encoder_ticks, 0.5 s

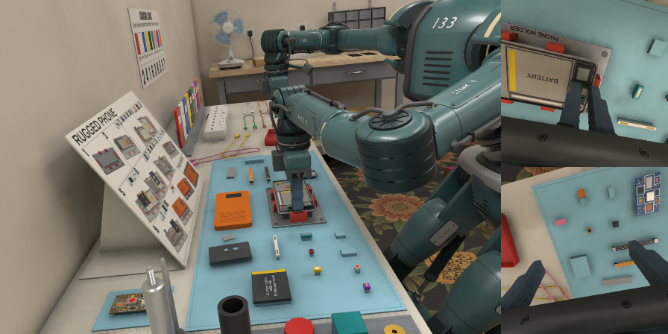R joints 89 66 -84 116 -88 95 -130, 401 -286 133, 0 0 -100, 0 100 0, 110. L joints 73 29 -83 107 76 -93 77, 409 74 43, 0 0 -100, 0 100 0, 11. Torso joints 305. Base. Camera 497 817 408, 0 -94 -35, -100 3 -9
3058,2798,1093,3370,1044,3125,573,110,2883,2377,1105,3263,2911,990,2919,11,305,0,0,2048

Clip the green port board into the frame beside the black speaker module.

3058,2798,1093,3370,1044,3125,573,110,2889,2378,1110,3266,2918,983,2920,0,305,0,0,2048
